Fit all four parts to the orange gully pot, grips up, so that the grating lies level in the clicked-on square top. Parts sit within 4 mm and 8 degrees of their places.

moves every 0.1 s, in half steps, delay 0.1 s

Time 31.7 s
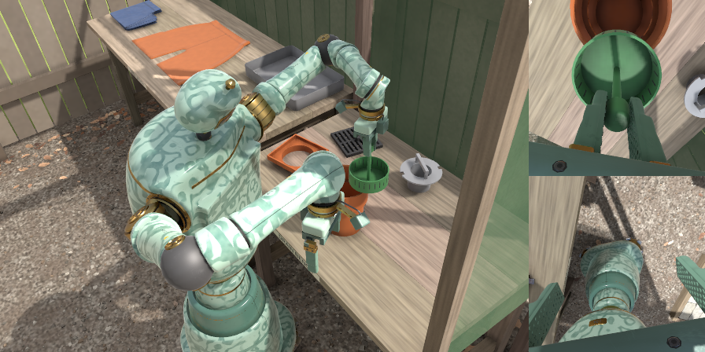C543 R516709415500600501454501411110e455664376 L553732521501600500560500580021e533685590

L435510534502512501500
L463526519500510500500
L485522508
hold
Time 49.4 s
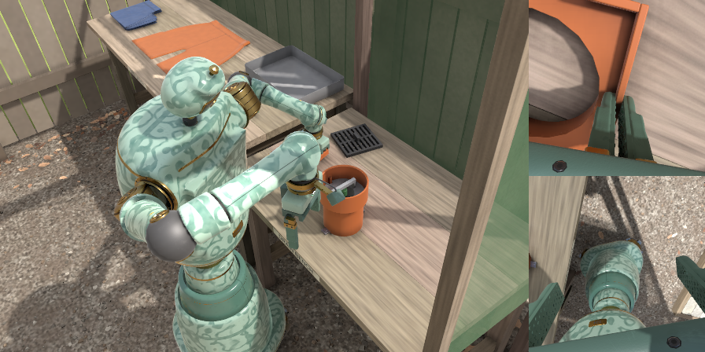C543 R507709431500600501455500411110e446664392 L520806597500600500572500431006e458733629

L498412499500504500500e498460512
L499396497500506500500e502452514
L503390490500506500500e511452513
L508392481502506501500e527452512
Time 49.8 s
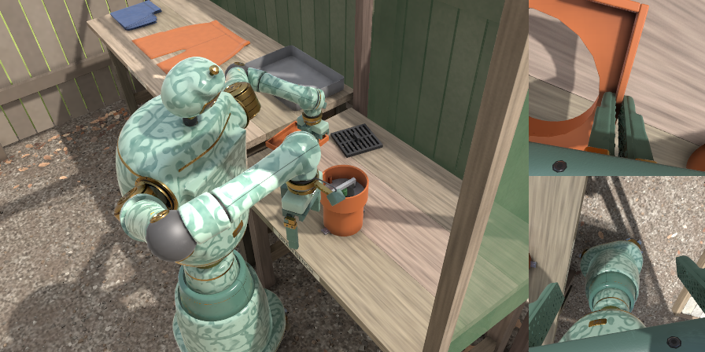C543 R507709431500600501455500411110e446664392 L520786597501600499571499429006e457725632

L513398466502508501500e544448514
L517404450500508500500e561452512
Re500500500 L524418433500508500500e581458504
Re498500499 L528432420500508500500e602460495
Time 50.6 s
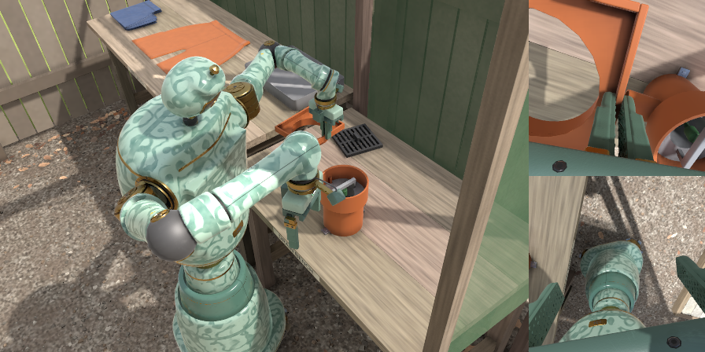C543 R507709431500600500455500411110e446664392 L530756569500600500563500423006e488707631

L536486397500506500500
L534488396500506500500
L533488398500506500500
L533486398500506500500
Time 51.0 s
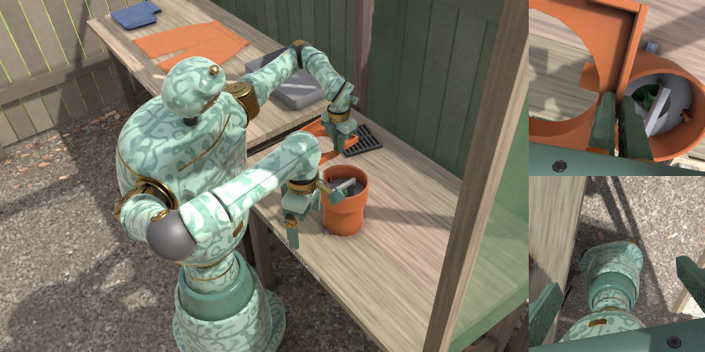C543 R507709431500600500455500411110e446664392 L538754547500600500560500420006e513703618

L534486396500504500500e579478406
L534488396500504500500e568478405
L535488399501506498500e557480404
L531492406500506500500
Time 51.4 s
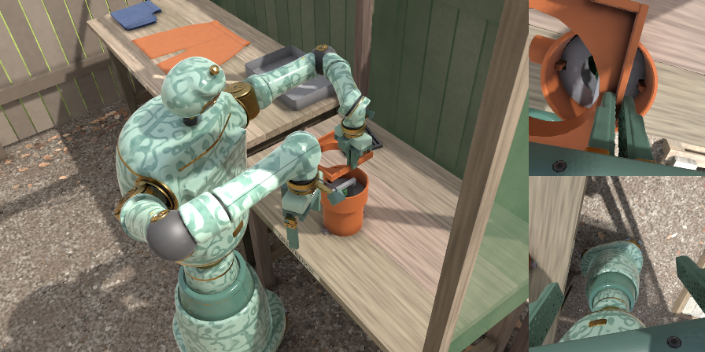C543 R507709431500600500455500411110e446664392 L545751524500600500557500418006e531699598

L525510432500504500500
L513526462
L505520487500502500500
L501506498
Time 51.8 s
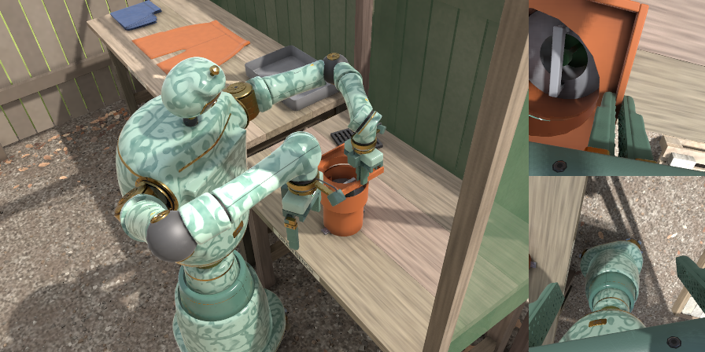C543 R507709431500600501455500411110e446664392 L550755512500600500555500417006e538699584

hold
hold
L497508501504500502500
L496518503505502503500
L496522503505502503500
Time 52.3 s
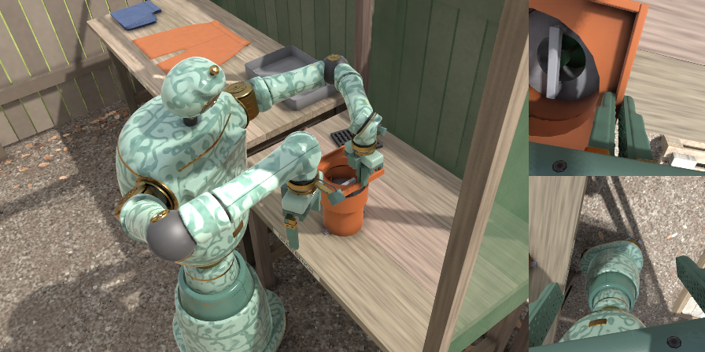C543 R507709431500600501455500411110e446664392 L550756511500600500554500416006e538700583

L497520501
L497520501
L499520502
L499520502
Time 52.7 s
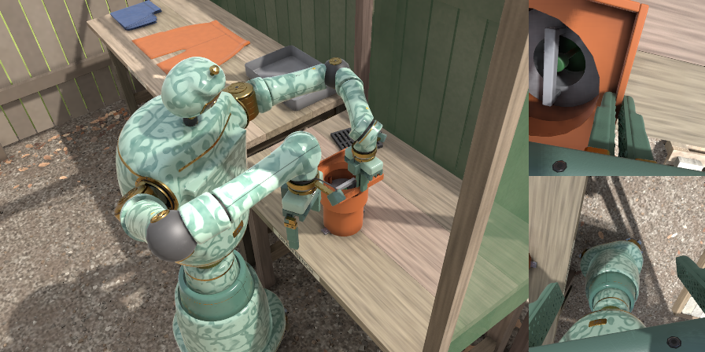C543 R507709431500600501455500411110e446664392 L550761512499600502554502416006e539702582

L499518502
L497510501
hold
hold
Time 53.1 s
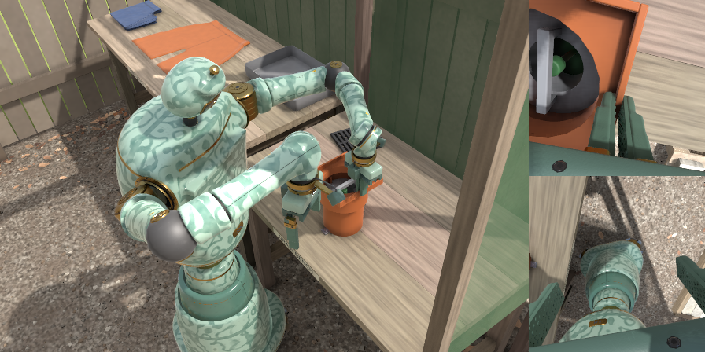C543 R507709431500600501455501411110e446664392 L550765512499600502554502416006e539704582

L499500502500500500517
hold
hold
hold
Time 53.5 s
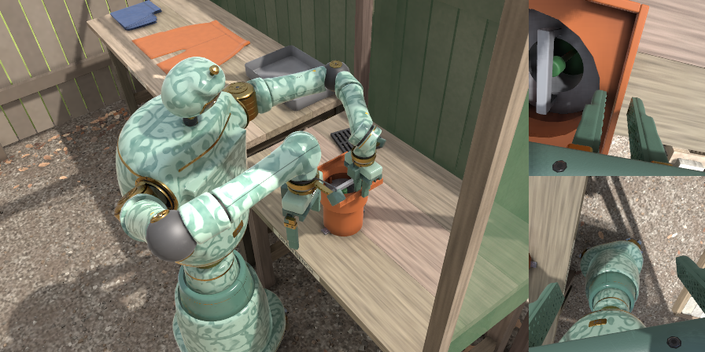C543 R507709431500600501455500411110e446664392 L550765512499600501554502416023e539704582

L497488505500500500540
L494468515500500500540
L488464541500500500540
L477480574498498499540
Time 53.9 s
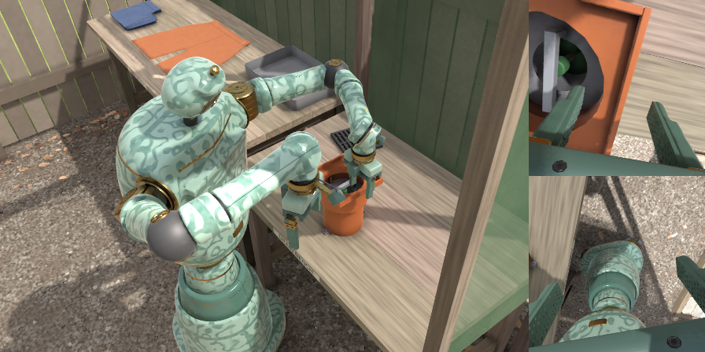C543 R507709431500600501455501411110e446664392 L549762513499600502554502416063e538703584

L474502588498498499530
L475518577
L484528552500500500500
L492534523
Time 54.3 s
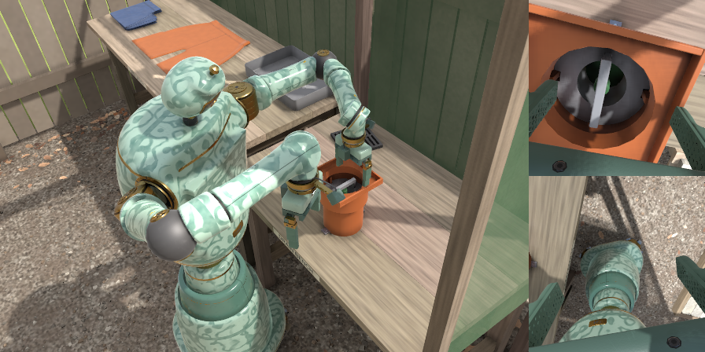C543 R507709431500600501455501411110e446664392 L544761529500600500555500416110e530703600

L497536505
L500534500
L500532500
L500532500
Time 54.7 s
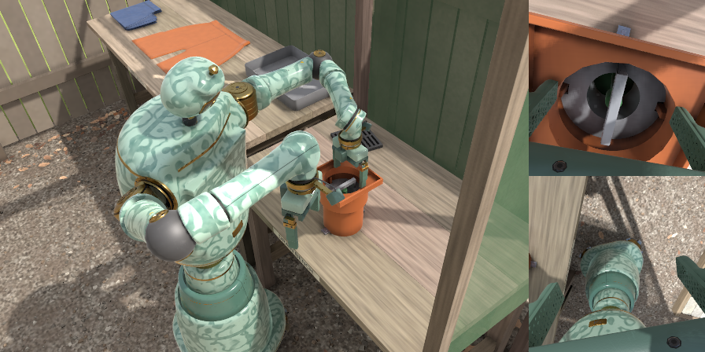C543 R506709431500600501455501411110e446664392 L543766532500600500554500416110e528706603

L504502500
hold
hold
hold
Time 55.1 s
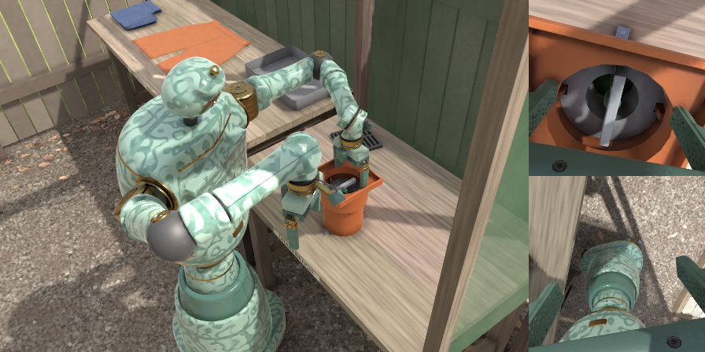C543 R507709431500600501455500411110e446664392 L544766532500600500554500416109e528706603

hold
L498482499
L500462496500500500460
L512462477500500500460
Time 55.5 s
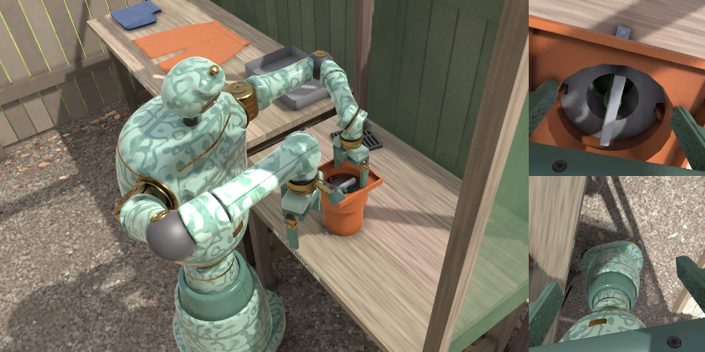C543 R507709431500600501455500411110e446664392 L544765532500600500555500416110e528705603

L523478456500500500460
L532490442500500500460
L537498438500502500465
L531506446
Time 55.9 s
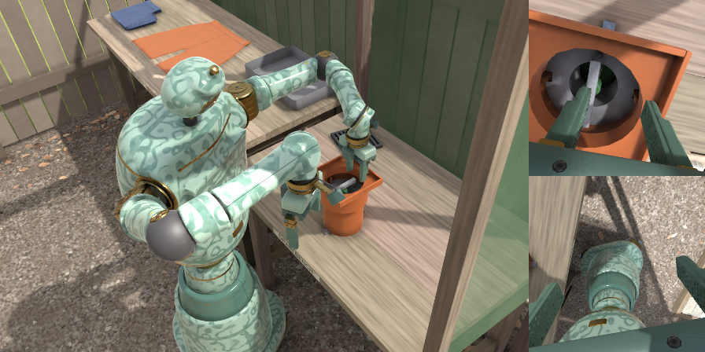C543 R507709431500600501455500411110e446664392 L549760524500600500555500416035e533703595

L522516457
L513526475
L504532493
L500520500
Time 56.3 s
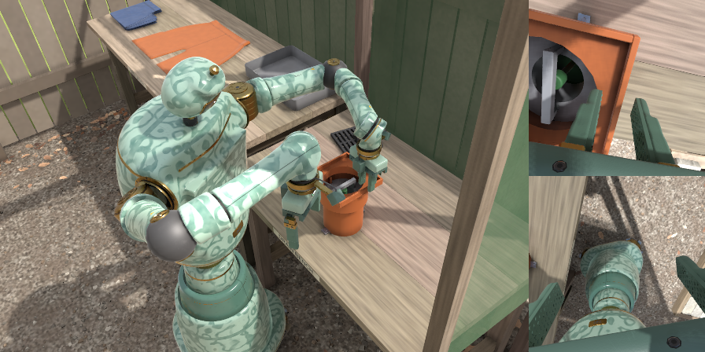C543 R507709431500600501455500411110e446664392 L554763515499600501554501416030e538705585

L499506502
hold
L499500502500500500470
hold
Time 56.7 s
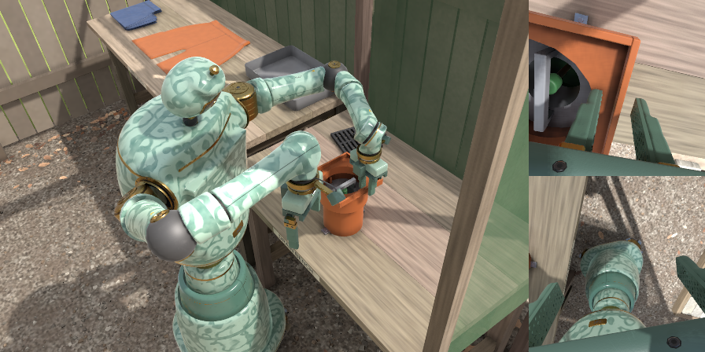C543 R507709431500600501455500411110e446664392 L554766515500600500554500416030e538706585

hold
hold
L497498501
L499496502
L499494502
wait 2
L499494502500500500517
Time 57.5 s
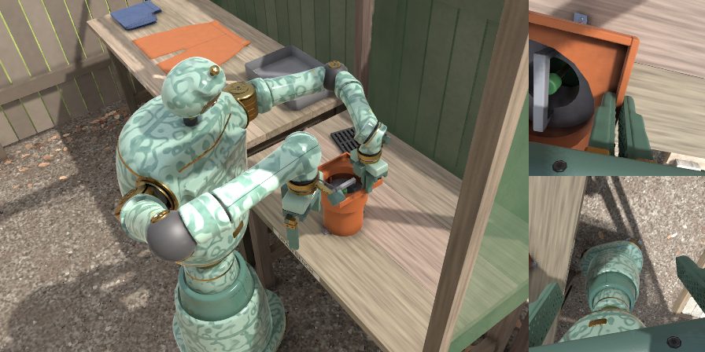C543 R507709431500600501455501411110e446664392 L554766515500600500554500416006e538706585

hold
hold
hold
L498484499500498500524
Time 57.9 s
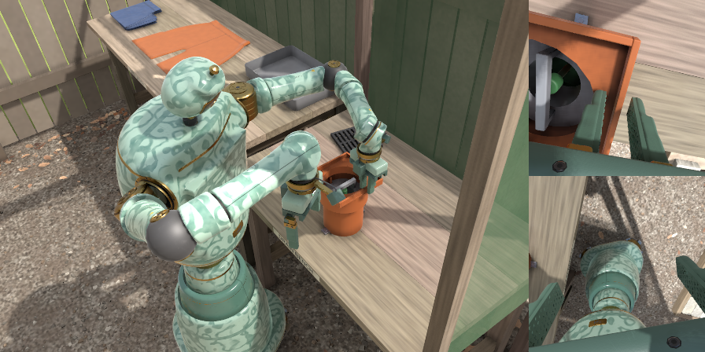C543 R507709431500600501455500411110e446664392 L554765515500600500554500416023e538706585

L498454499
L500442522500490500500
L503452558500480500500
L507472590500474500500
